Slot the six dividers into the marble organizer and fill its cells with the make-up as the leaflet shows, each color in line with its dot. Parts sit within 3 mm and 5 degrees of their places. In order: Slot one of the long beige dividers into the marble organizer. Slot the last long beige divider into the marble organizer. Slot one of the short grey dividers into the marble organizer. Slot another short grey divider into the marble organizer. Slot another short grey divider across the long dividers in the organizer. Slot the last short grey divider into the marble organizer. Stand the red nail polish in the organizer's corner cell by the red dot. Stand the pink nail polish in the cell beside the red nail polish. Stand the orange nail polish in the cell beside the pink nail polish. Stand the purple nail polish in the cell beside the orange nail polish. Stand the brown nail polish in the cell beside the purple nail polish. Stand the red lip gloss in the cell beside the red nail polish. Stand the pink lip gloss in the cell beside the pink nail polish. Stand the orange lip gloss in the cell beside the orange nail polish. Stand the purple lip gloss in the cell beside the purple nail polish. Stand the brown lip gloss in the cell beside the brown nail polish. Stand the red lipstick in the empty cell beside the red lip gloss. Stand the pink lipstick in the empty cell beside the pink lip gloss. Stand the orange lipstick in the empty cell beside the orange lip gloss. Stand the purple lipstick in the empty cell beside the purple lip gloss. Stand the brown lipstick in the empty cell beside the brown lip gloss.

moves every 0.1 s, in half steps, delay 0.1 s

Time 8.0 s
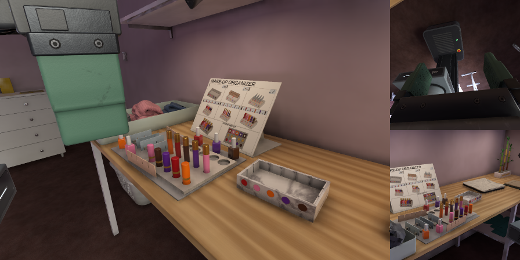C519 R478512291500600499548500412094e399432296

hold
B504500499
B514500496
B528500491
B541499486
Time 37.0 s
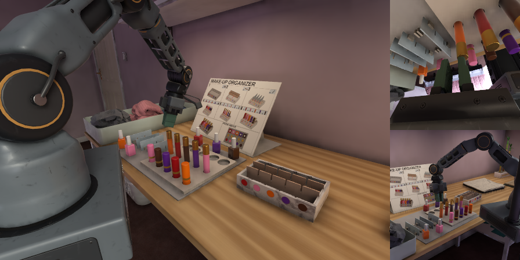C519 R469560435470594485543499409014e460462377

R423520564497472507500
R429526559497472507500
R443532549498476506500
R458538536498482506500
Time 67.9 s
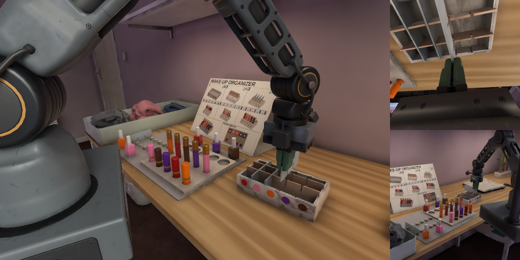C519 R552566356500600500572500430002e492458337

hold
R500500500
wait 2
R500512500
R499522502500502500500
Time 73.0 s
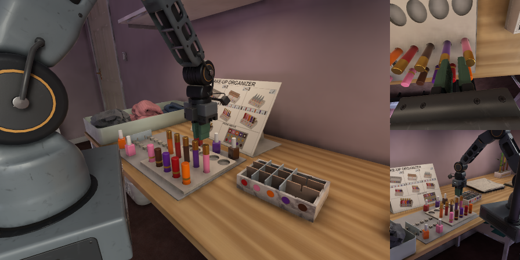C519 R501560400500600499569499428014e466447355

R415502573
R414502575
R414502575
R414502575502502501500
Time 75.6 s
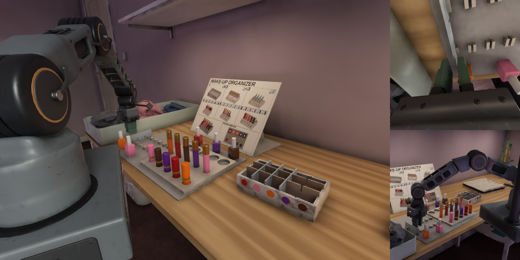C519 R424576466500600500567500425014e430483393

R501516498
R500522500
R500522500
R500518500
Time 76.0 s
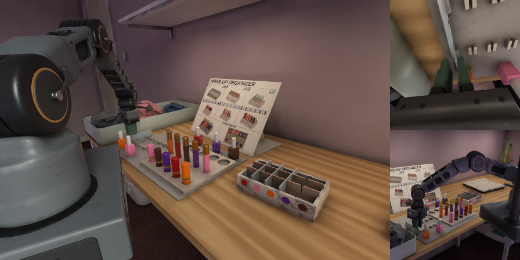C519 R424579466500600500567500425014e430485393

R500514500
hold
hold
hold
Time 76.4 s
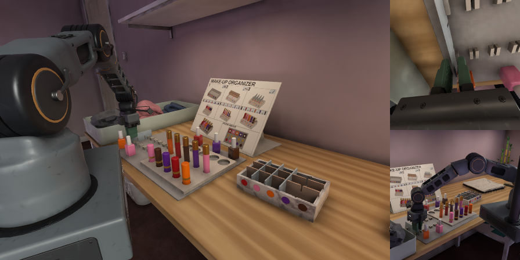C519 R424582466500600500567500425014e430487394

hold
R500500500500500500486
hold
hold
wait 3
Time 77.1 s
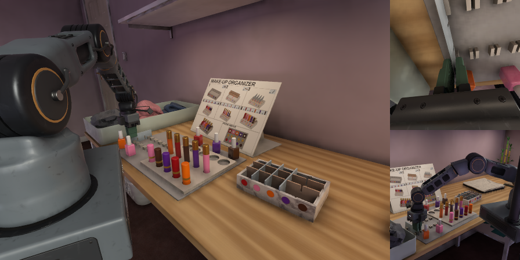C519 R424582466500600500567500425003e430487394

hold
hold
R500490500
R500478500
R501460498
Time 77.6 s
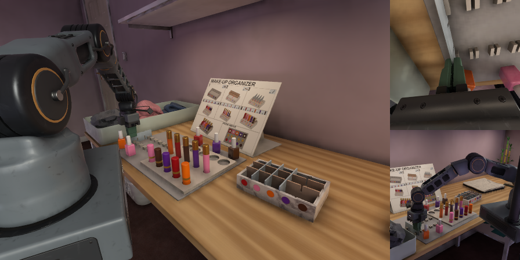C519 R424581466500600500567500425002e430486394

R501446498
R503430497
R508420493
R521422481
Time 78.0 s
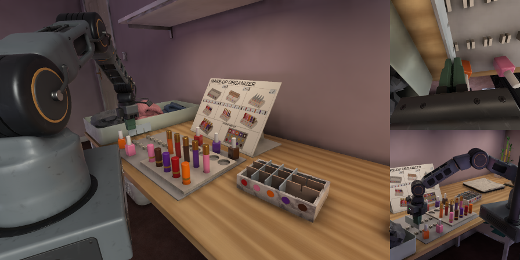C519 R424570466500600500567500425002e430479391

R536430468
R556444453500498500500
R572456440
R581468429
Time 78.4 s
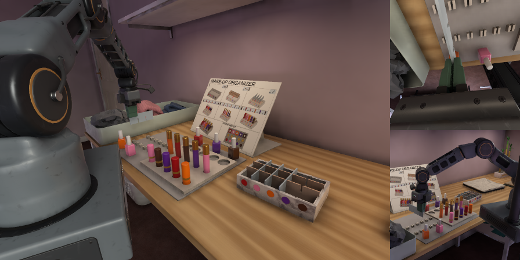C519 R432555460500600500567500426002e434466384

R583478426
R585488427498498499500
R586494428
R588496427
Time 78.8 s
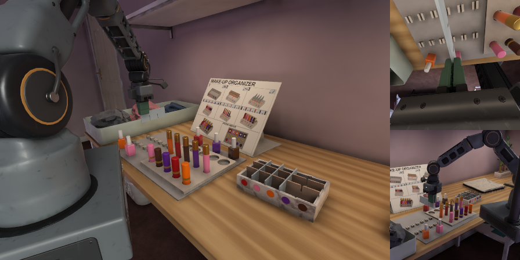C519 R449550445500600500568500426002e441453373

R586498425
R586498425
R585498427500498500500
R585498427
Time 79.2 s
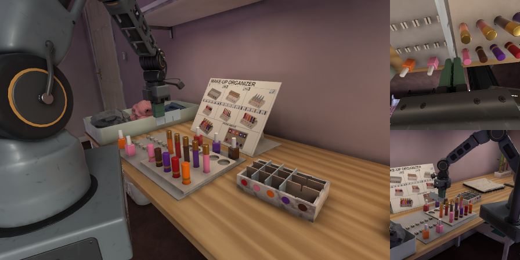C519 R467549429500600500568500427002e449447364

R586498425498498499500
R588498427
R586496428
R586496428
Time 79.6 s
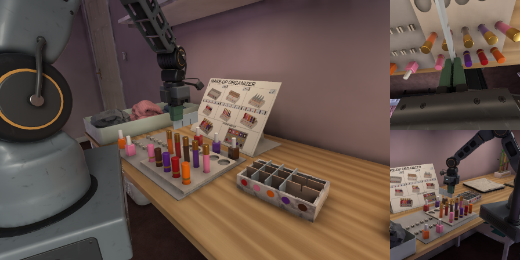C519 R483549415500600500569500428002e455443356

R586498425498498499500
R588498427
R586498428
R586498428500498500500
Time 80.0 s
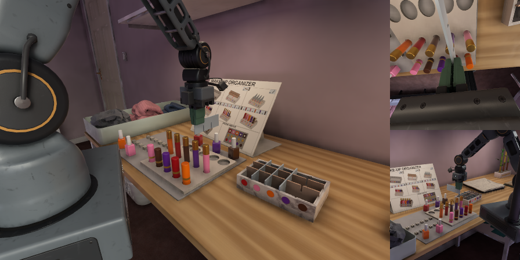C519 R503548398500600500570500428002e462442349

R586498425
R588498427
R588498427
R588498427498498499500
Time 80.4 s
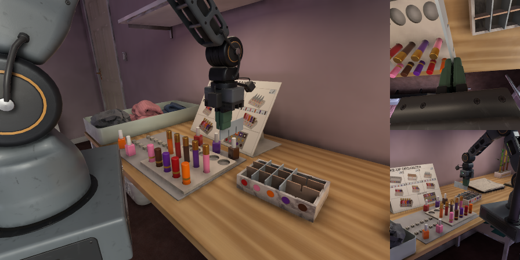C519 R521547382499600500570501429002e469443343

R588500427
R588506427
R586514428
R584524431
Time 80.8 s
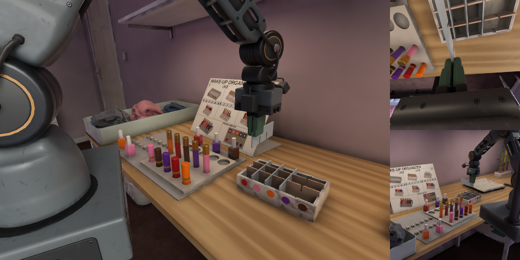C519 R539548366499600500571500429002e478446338

R578536435498498499500
R563550448
R546560462
R528558479
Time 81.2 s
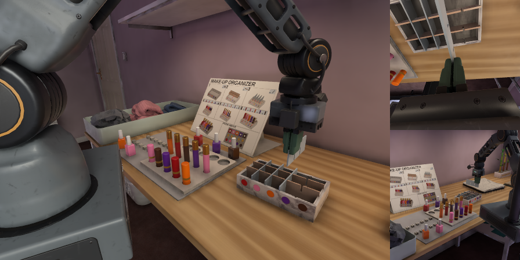C519 R555555353499600499572500430002e489454334

R515550491
R504534498
R503518500
hold
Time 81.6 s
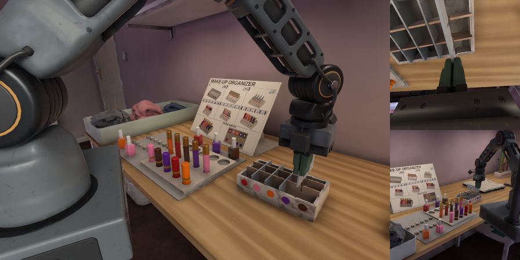C519 R559565350500600499572500430002e495460334

R500502500
hold
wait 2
R500510503
R500522503500502500500
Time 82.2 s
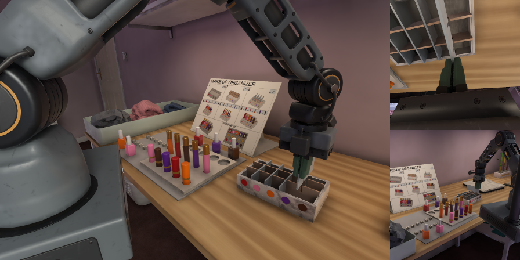C519 R559566349500600499572499430002e496461334

R500526500
R500522500
R500514500
R500510500
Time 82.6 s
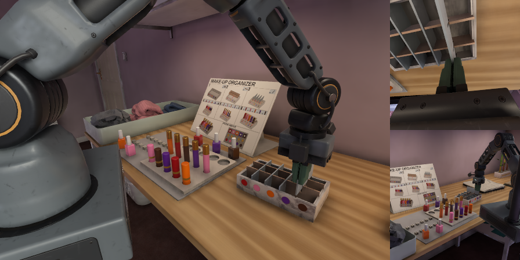C519 R559571350500600499571500429002e498463335

R500506500
R500506500
hold
hold
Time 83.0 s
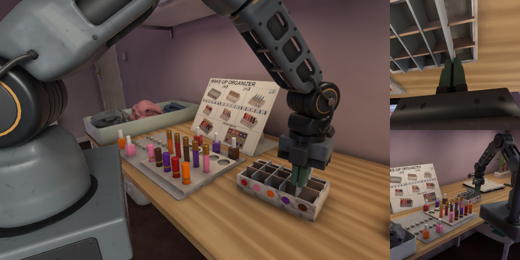C519 R559573350500600499571499429002e498464335

hold
R498508499
R498520499
R500528500
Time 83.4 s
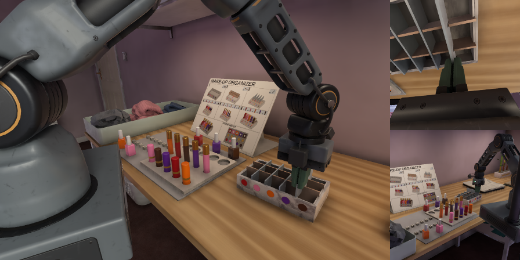C519 R559574350500600499571499430002e498465335

R500528500
R500522500
R500514500
hold
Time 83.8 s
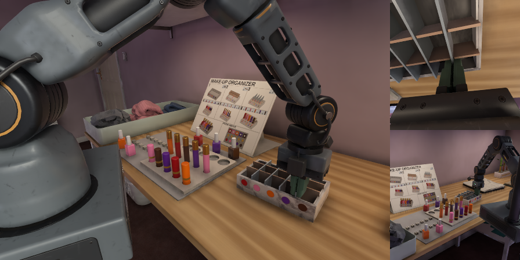C519 R559579350500600499571500429002e501468336

hold
R500502500500500500512
hold
hold
hold
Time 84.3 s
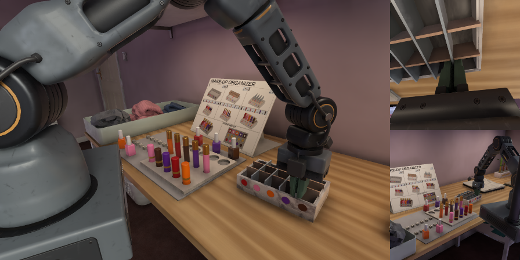C519 R559580350500600499571499430008e501468336

hold
hold
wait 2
R500490500500500500516
R499482502
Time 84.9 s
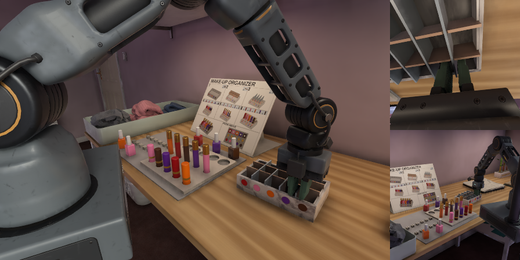C519 R559580350500600499571499430014e501469336

R496476505
R491474514
R482472532
R471472551
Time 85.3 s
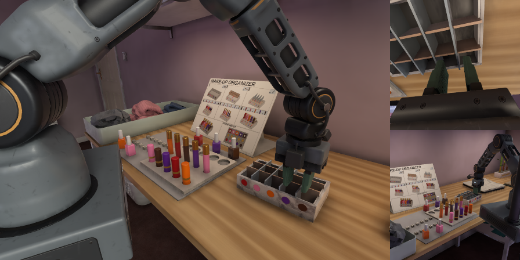C519 R557574352500600499571499430030e499465336

R460474568
R453478580
R448480589
R447482594502502501500
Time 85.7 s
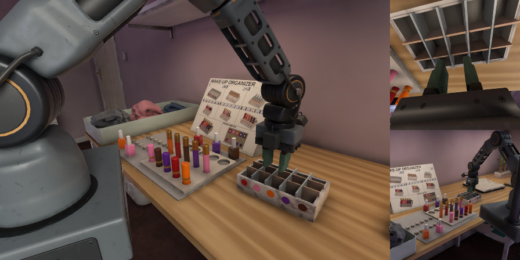C519 R549569367500600499571499429030e493461342

R446486592
R446486592
R447486594
R447486594
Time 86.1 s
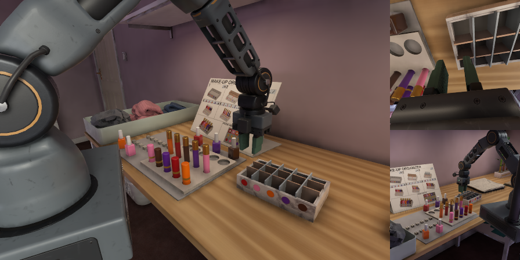C519 R537566387500600499570500429030e486458351

R447488594
R445488594
R445488594
R447486594
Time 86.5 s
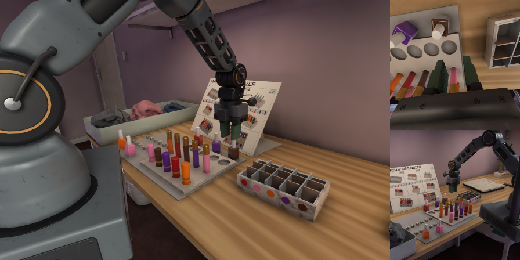C519 R526563407500600499570499429030e479459360

R447486594
R447488594500502500500
R447490594
R446494592
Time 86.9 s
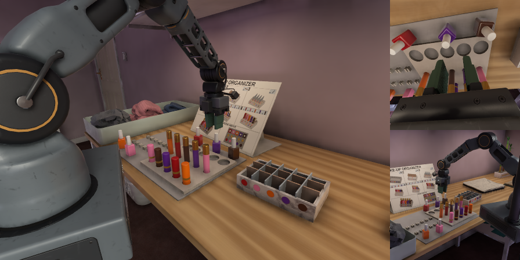C519 R515560427500600499570499428030e474462369

R450498588
R455502582
R463508565
R470514550
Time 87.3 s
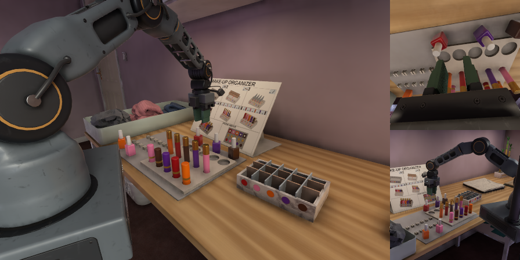C519 R505560446500600499569499428030e469470378

R482520532
R489522520
R497518507
R499512502
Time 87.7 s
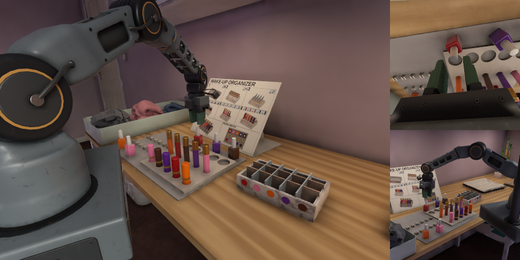C519 R501565452500600499569499428030e467477383

R500506500
hold
hold
R500512500
R500524500
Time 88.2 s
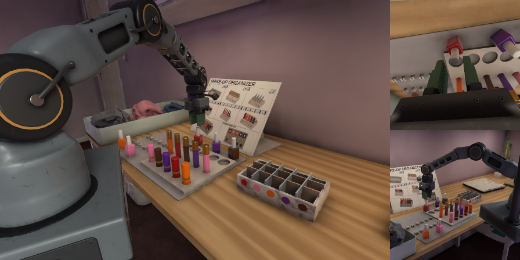C519 R501566452500600499569499428030e467478384

R500536500
R500538500
R501532498
R501520498
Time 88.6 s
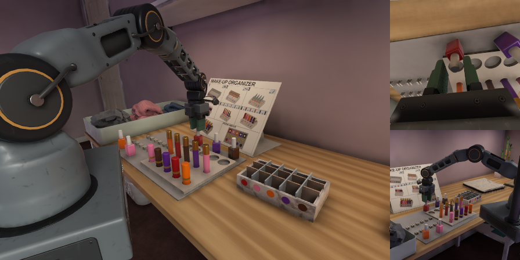C519 R501572452500600499569499428030e468481385

R500510500
hold
hold
hold
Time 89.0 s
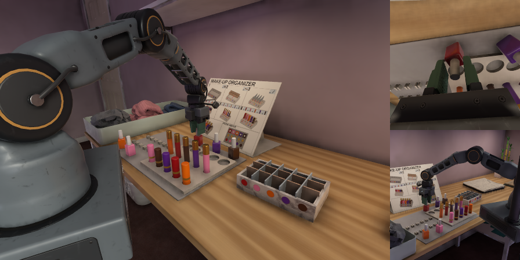C519 R501575452500600500570499428030e468483386

R501500498500500500470
hold
hold
hold
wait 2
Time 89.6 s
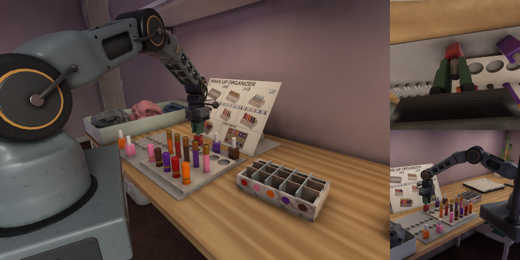C519 R501575452500600500569499428015e468483386

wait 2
R500492500
R500480500
R500464500
R501450498
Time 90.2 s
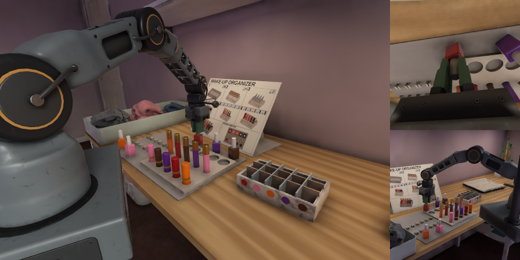C519 R501574452500600500569499428015e468482385

R505438494500502500500
R511430486500506500500
R524432468500506500500
R537440451500506500500
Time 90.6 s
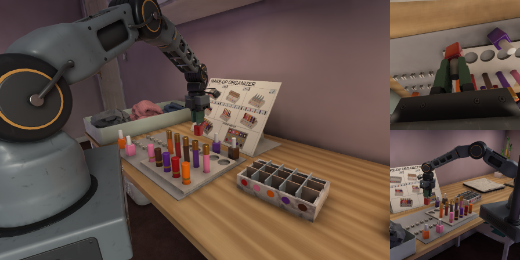C519 R502563451501600500569499427015e467474382

R550452435499508502500
R558462426499508502500
R560474420500508500500
R561482418500508500500
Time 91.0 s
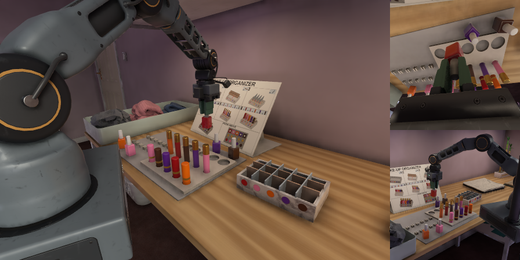C519 R512551438500600500564500423015e470464373

R562488417498508499500
R565492416498508499500
R564494415500508500500
R562496417500508500500
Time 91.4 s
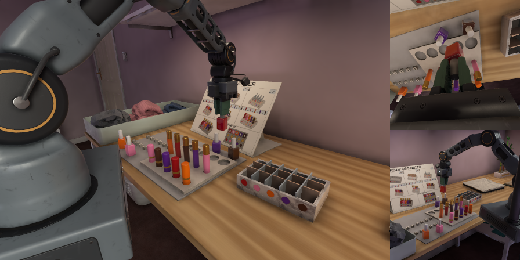C519 R525548420500600500560500420015e475458364

R564500418500508500500
R564506418498508499500
R560514420498508499500
R555520426500508500500
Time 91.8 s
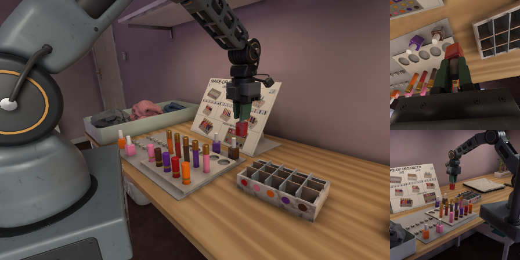C519 R538548402500600500555500416015e480456355

R545530441500508500500
R534534455
R520536472498504499500
R510532488
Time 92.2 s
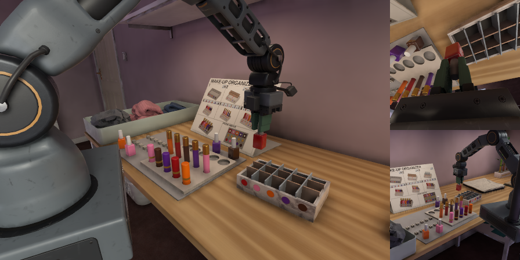C519 R548554389500600500550500414015e486459351

R504524495
R501514498
hold
hold
